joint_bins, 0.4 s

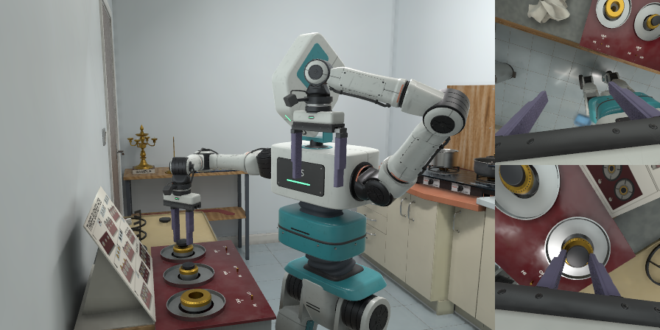R joints 75 75 -70 122 -91 96 26, 368 -336 122, 0 0 -100, 34 -94 0, 46. L joints 159 45 -111 108 -36 105 -118, 286 200 415, 0 1 -100, 0 -100 -1, 128. Torso joints 392. Base. Camera 1086 923 638, -61 -77 -18, -78 62 -1

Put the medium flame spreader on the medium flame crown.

125 128 126 128 125 124 128 130 128 128 128 128 128 128 128 255 128 128 128 128
